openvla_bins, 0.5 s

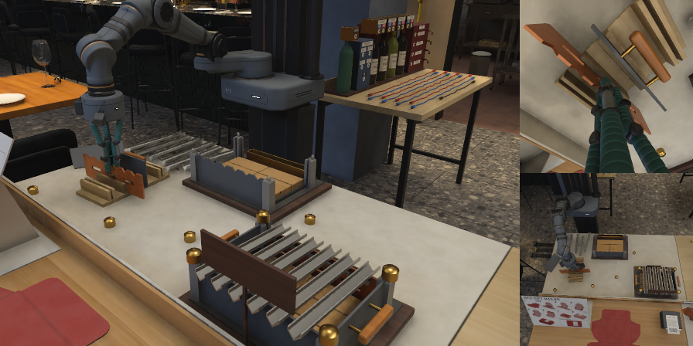R -398 -18 1179, -1 91 41, 59 -32 74, 10. Base. Camera 544, 0 -91 -41

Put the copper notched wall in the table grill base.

128 113 121 128 128 128 0 128 128 128
